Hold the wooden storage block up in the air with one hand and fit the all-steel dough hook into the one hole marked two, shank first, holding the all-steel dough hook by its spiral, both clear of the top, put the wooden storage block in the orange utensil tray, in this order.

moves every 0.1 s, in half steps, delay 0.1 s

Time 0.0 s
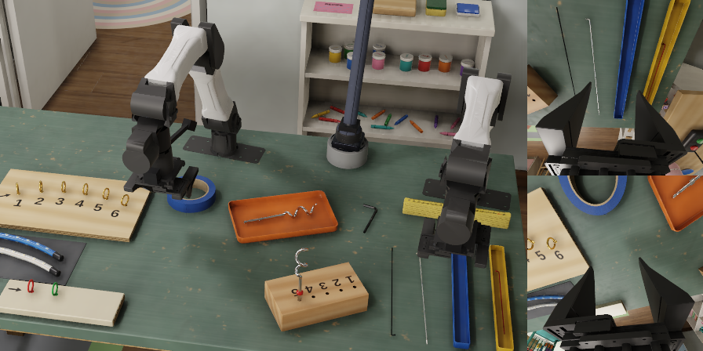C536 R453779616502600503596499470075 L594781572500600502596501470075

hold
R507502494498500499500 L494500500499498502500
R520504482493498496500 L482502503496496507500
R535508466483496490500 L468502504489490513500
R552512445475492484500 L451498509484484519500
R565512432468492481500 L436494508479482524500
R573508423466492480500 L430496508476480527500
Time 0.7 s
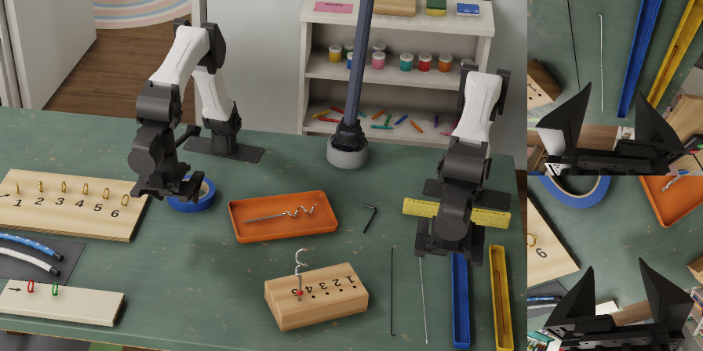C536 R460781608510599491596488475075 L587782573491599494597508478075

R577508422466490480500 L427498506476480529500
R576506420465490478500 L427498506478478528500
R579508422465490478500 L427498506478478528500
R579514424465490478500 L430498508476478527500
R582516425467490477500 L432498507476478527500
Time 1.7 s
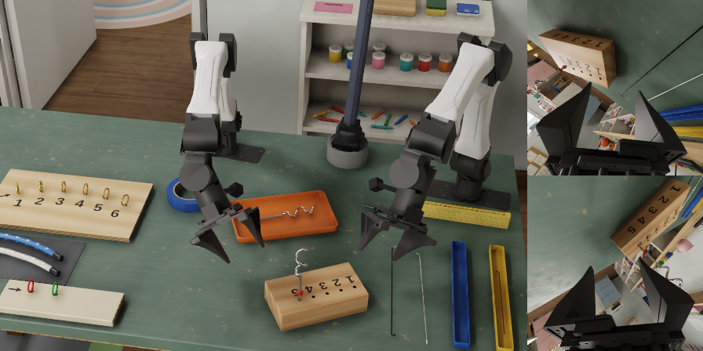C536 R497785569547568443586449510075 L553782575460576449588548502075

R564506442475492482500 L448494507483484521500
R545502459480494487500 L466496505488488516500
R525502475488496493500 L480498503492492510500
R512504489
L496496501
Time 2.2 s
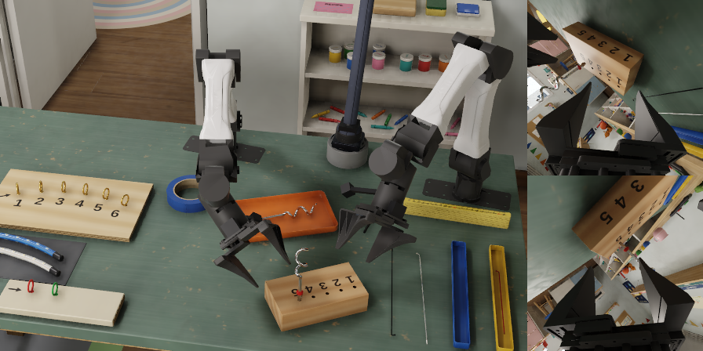C536 R508785558556551435579443524075 L543782576457565437580559506075

hold
hold
R509518502501496498500 L491508498497500503500
R516540504503492495500 L480526495495502505500
R520552507 L473536492495502505500
R521552509 L475538490
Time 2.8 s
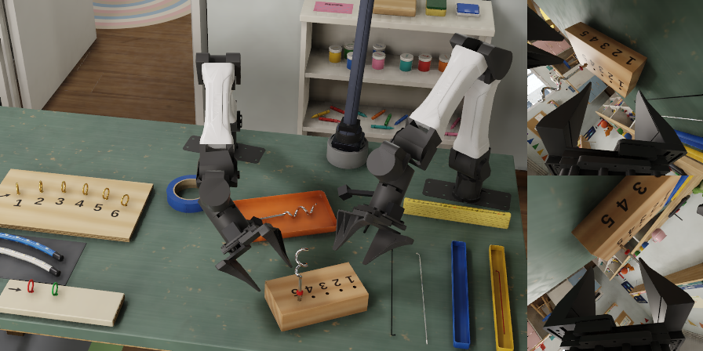C536 R509789558559551437577442525075 L541784575455562435579561504075

R528534513503496497500 L469518492497502505500
R540514521505492495500 L461494492496504509500
R551502528508486490500 L453464494492506517500
R572502546512478484500 L436440494487510528500
R581494549514474482500 L427420490484512535500
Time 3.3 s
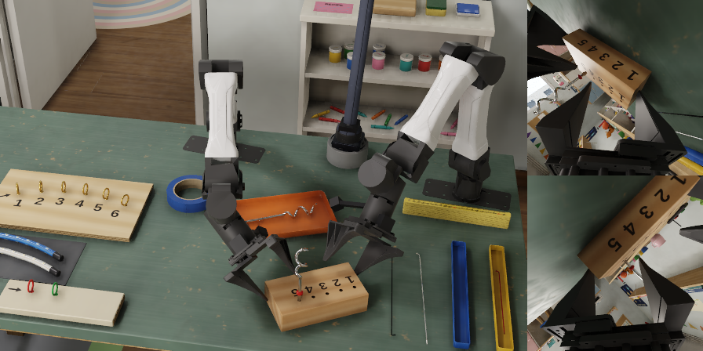C536 R513793560560550438576441526075 L537787574454560435578563503075

R587484548516472481500 L421402483486514541500
R591470549525470483500 L418386480491516546500
R596454554533470485500 L416370478498518550500
R595446564542474487500 L417364484506516554500
R591444580550476487500 L420366496510516555500
R589446597554478486500 L422376510514518552500
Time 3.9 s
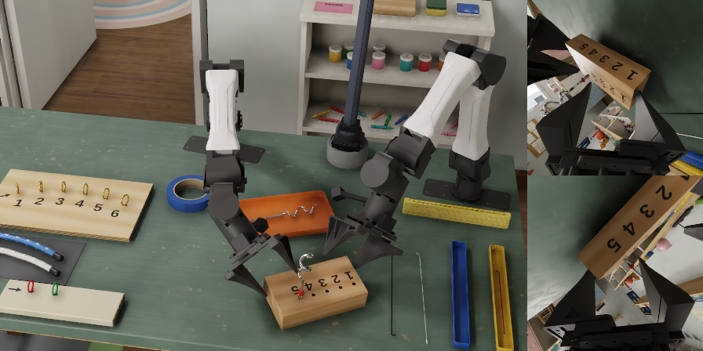C536 R513790560557561445580443519075 L536783575449566445575565509075

R588446607553480482500 L423382522515518552500
R583444615553482480500 L425388530517518551500
R580440620548486477500 L427392536517516551500
R579440620543488474500 L429398537517516549500
R575444623537490474500 L434406534518514547500
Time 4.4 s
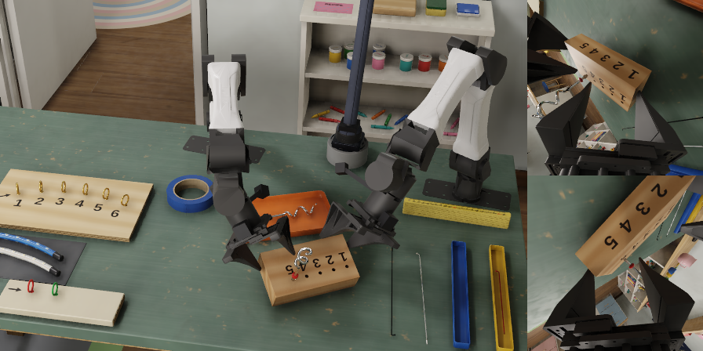C536 R510786575547582467586449497075 L534780588439575474569566530075

R573444615530490472500 L441412528522514544500
R572444603526492473500 L446416522521512542500
R573444584522494472500 L454428508523510540500
R575448565518492473500 L465440491524510535500
R577456542516492475500 L474452472524508531500
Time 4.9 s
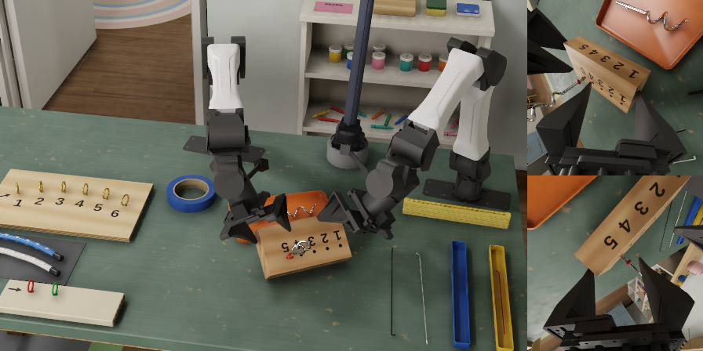C536 R508782588544586474587452491075 L534778599432574502566559547075

R577468517517492477500 L484462453523504527500
R572476498517494477500 L488470439519502524500
R569484488515494478500 L492478438514502521500
R563494490511494481500 L492486444506500517500
R559502497512494484500 L492492454501500512500
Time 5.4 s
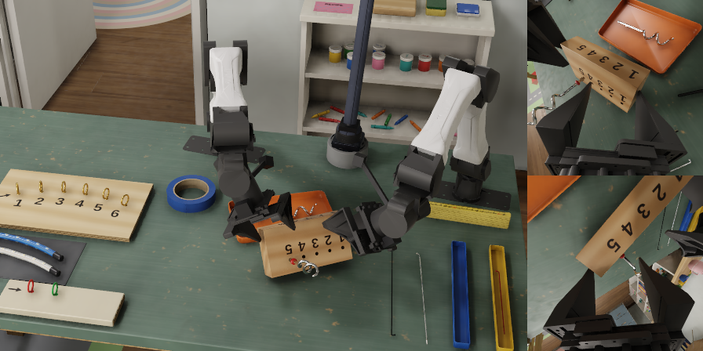C536 R510780582544587475588453490075 L538778593428566522564549560075

R542506502512496489500 L492496469498500507500
R521506503509498494500 L494498485499500502500
R505494505505500497500 L501486498501500502500
R490478503 L513470503
R484470502504496499500 L516464512499500498500
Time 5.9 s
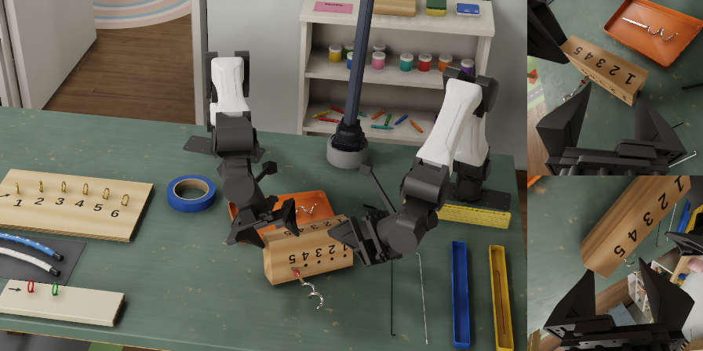C536 R511779578543587474588453489075 L540777589428566523563548561075

R484468500498492501500 L514468515497496495500
R478458504490488501500 L508474531489496490500
R469442506484482502500 L503480551484494486500
R461434508478476504500 L492490583481496482500
R459434509472472505500 L486506605480494480500
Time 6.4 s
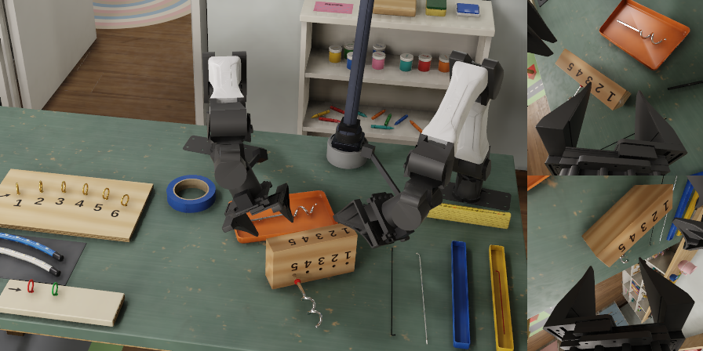C536 R505768579544586473589454502075 L541771597434573517566546560075

R465450509473470507500 L480520615480494480500
R477464508475470507500 L473528610478492479460
R500486500477468508500 L460530599476492477460
R520510491482466511500 L447532592475492475460
R536536480487466512500 L441538577475492475477
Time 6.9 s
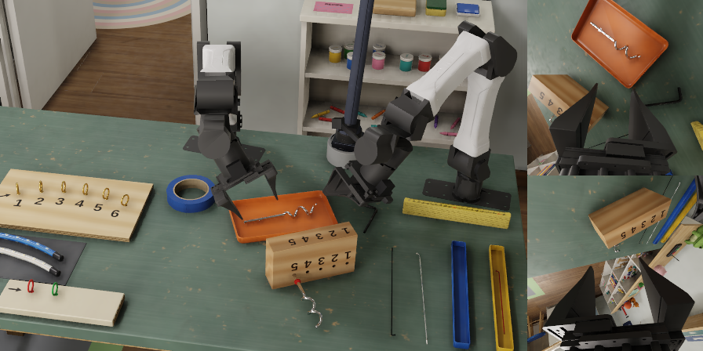C536 R501761580547582468587463533075 L533777624449586500571543555034

R554554478491466513500 L446544563477492473500
R556556484497472511500 L453540543482494478500
R545546490500480508500 L461530526486496485500
R528528495501490504500 L475518515491498490500
R512514497501496502500
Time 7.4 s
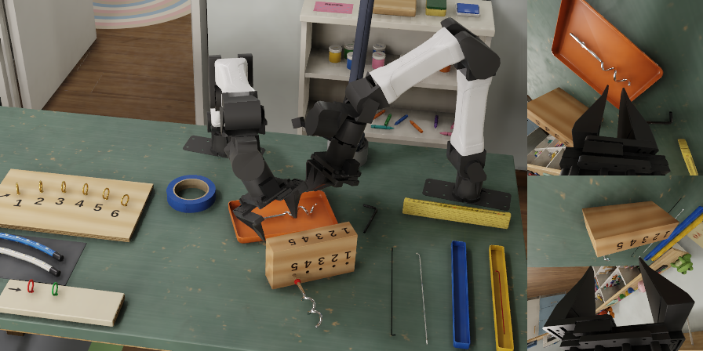C536 R511772577547585475580472554075 L522786636465592483576538553022

hold
hold
L500518500
L499536496499500498500
L497550497501502496500
